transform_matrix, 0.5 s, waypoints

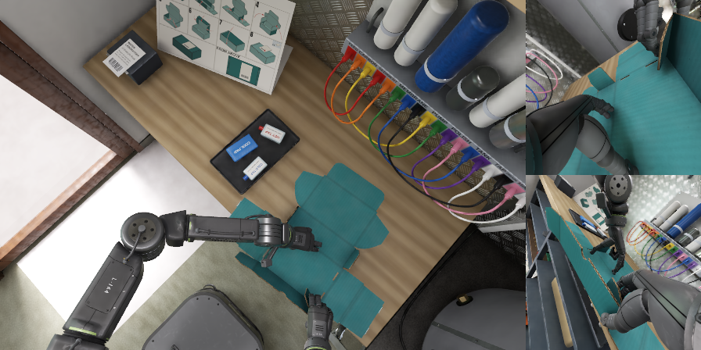R 482 -83 38, 20 13 -97, 80 55 24, 25, tips 13 24 104, 20 68 105, 5 56 105, -8 34 56, -18 33 50. L 588 54 14, 3 -2 -100, -58 81 -3, 81, tips 13 10 103, 20 -90 104, 6 -84 106, -8 -34 55, -18 -33 51. Base. Camera 492 118 1059, 16 15 -98, 70 -72 0
right matrix: -0.566 0.800 0.201 0.482 0.825 0.550 0.134 -0.083 -0.004 0.242 -0.970 0.038; gripper: 0.025; thumb: 0.013 0.024 0.104; index: 0.020 0.068 0.105; middle: 0.005 0.056 0.105; ring: -0.008 0.034 0.056; little: -0.018 0.033 0.050
left matrix: -0.813 -0.581 0.028 0.588 -0.582 0.813 -0.023 0.054 -0.009 -0.035 -0.999 0.014; gripper: 0.081; thumb: 0.013 0.010 0.103; index: 0.020 -0.090 0.104; middle: 0.006 -0.084 0.106; ring: -0.008 -0.034 0.055; little: -0.018 -0.033 0.051
base: 0.000 0.000 0.000

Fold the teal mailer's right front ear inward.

right matrix: -0.566 0.800 0.200 0.486 0.824 0.550 0.133 -0.078 -0.003 0.240 -0.971 0.039; gripper: 0.012; thumb: 0.014 0.032 0.102; index: 0.020 0.058 0.105; middle: 0.005 0.052 0.104; ring: -0.008 0.034 0.052; little: -0.017 0.033 0.047
left matrix: -0.813 -0.583 0.001 0.587 -0.583 0.813 0.002 0.055 -0.002 0.001 -1.000 0.003; thumb: 0.014 0.008 0.104; middle: 0.004 -0.094 0.106
